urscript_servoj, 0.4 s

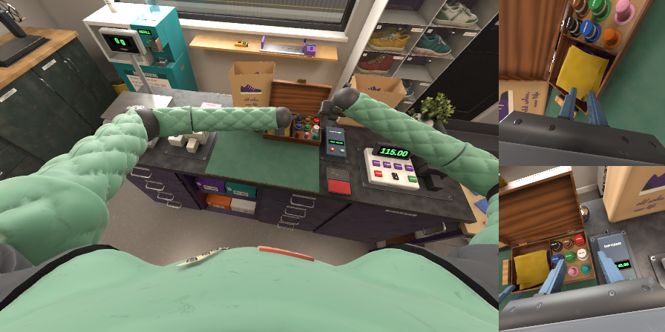R joints 40 57 -54 112 34 -73 -118, 791 -373 1076, 56 -11 -82, -20 -98 0, 59. L joints 64 16 -93 93 29 -72 -3, 795 -153 992, 58 -11 -81, -82 0 -58, 21. Torso joints 936. Base. Head 0 58. Camera 135 -6 1680, 52 0 -85, 0 -100 0
servoj([0.7004, 1.0008, -0.9384, 1.9541, 0.5875, -1.2737, -2.0654]) # right
rq_move(118) # right
servoj([1.1214, 0.2716, -1.6229, 1.6274, 0.4981, -1.2484, -0.0591]) # left
rq_move(207) # left
set_torso([0.936])
set_base([0.000, 0.000, 0.0000])
set_head([-0.0022, 1.0103])

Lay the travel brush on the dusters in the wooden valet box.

servoj([1.0949, 0.2805, -1.5249, 1.6007, 0.6222, -1.2972, 0.0318]) # left
rq_move(195) # left
set_base([0.000, 0.000, -0.0001])
